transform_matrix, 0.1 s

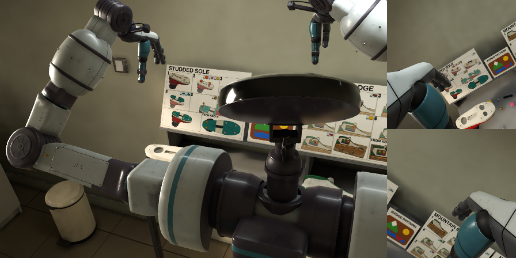R 694 8 675, 0 1 -100, 100 0 0, 119, tips 21 -14 152, 30 130 154, 6 130 155. L 454 519 682, 0 0 -100, -100 0 0, 119, tips 21 14 152, 30 -130 154, 6 -130 154. Base. Camera -570 -105 1216, 75 36 -56, 37 -92 -10
right matrix: 0.001 1.000 -0.001 0.694 1.000 -0.001 0.005 0.008 0.005 -0.001 -1.000 0.675; gripper: 0.119; thumb: 0.021 -0.014 0.152; index: 0.030 0.130 0.154; middle: 0.006 0.130 0.155
left matrix: -0.001 -1.000 -0.001 0.454 -1.000 0.001 0.000 0.519 0.000 0.001 -1.000 0.682; gripper: 0.119; thumb: 0.021 0.014 0.152; index: 0.030 -0.130 0.154; middle: 0.006 -0.130 0.154
base: 0.000 0.000 0.000

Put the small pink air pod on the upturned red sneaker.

right matrix: 0.001 1.000 0.000 0.694 1.000 -0.001 0.004 0.010 0.004 0.000 -1.000 0.676
left matrix: -0.001 -1.000 0.000 0.454 -1.000 0.001 -0.001 0.521 0.001 0.000 -1.000 0.682
base: 0.005 0.032 0.020
